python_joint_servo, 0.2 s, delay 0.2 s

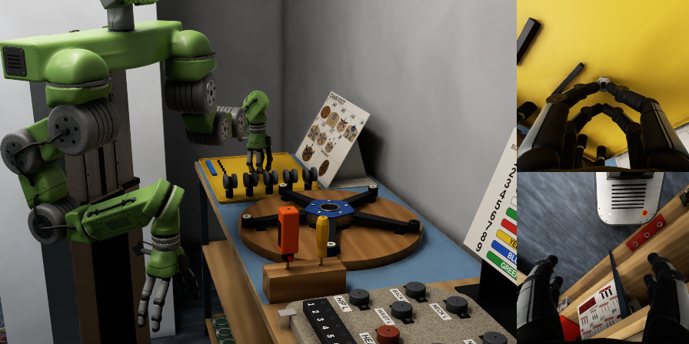R joints -5 -66 69 110 118 151 33, 265 -180 53, 0 0 -100, 0 100 0, 126, tips 18 -74 147, 18 74 147, -18 74 147, -18 -74 147. L joints 103 42 28 26 44 -119 -155, -32 773 40, 7 0 -100, 5 100 0, 8, tips 19 11 146, 18 -13 146, -18 -6 146, -18 5 146. Torso joints 663. Base. Camera 1048 -1172 782, -46 83 -32, 87 49 -1
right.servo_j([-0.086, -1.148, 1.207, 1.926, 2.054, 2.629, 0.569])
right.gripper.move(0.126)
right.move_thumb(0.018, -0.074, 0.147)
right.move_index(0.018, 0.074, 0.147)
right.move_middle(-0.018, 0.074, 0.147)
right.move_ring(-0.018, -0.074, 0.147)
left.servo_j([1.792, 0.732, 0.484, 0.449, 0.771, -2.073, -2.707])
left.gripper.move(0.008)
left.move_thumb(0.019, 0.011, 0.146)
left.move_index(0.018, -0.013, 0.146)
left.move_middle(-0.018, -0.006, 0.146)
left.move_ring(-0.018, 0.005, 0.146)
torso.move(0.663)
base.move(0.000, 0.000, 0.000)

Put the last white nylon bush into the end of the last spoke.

right.servo_j([-0.084, -1.148, 1.208, 1.925, 2.054, 2.629, 0.567])
left.servo_j([1.792, 0.726, 0.507, 0.446, 0.785, -2.095, -2.693])
left.gripper.move(0.000)
left.move_thumb(0.018, 0.000, 0.141)
left.move_index(0.018, 0.005, 0.138)
left.move_middle(-0.018, 0.012, 0.137)
left.move_ring(-0.018, -0.014, 0.137)
